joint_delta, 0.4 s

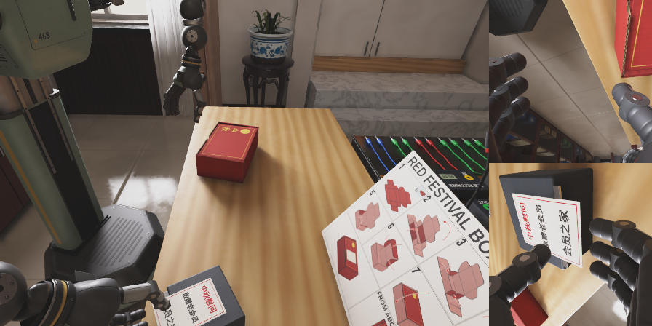R joints 90 65 -122 64 -23 36 -114, 646 -509 101, 47 44 -76, -56 -52 -64, 36, tips 0 -28 145, 23 26 146, 0 26 147, -23 26 147. L joints 104 37 -112 115 -56 13 -25, 453 70 173, -9 -33 -94, 97 -24 -1, 79, tips 0 49 145, 23 -47 146, 0 -47 147, -23 -47 147. Torso joints 733. Base. Camera 846 -701 586, -19 79 -58, 97 25 3

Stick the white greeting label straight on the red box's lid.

R456467515470533495519498t500500500m500500500r500499500 L500500500501500500500501t500500500i500500500m500500500r500499500 B500500500
